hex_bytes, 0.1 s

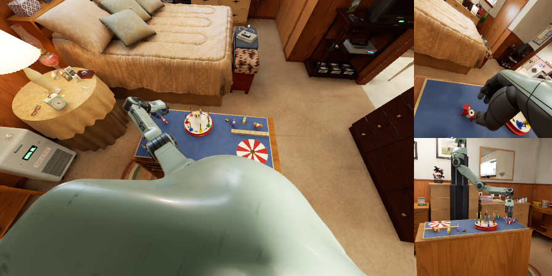R -313 776 611, 4 100 4, 65 -6 76, 31, tips 20 31 148, 31 81 150, 8 81 150, -14 48 79. Base. Head 21 62. Camera 1644, 0 88 48, 100 0 0

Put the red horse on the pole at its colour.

800800800800800800BC3800800800800800800800800800800800800800800800800800
